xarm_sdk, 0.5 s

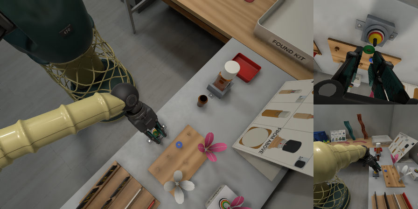R 753 -54 91, 53 0 -85, 1 100 1, 24. Camera 860 -121 784, -26 22 -94, 74 67 -5
arm.set_servo_cartesian([752.8, -54.0, 90.8, 179.6, 32.1, 179.0])
arm.set_gripper_position(179)

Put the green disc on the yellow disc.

arm.set_servo_cartesian([745.3, -44.9, 90.4, 179.5, 31.9, 179.0])
arm.set_gripper_position(151)
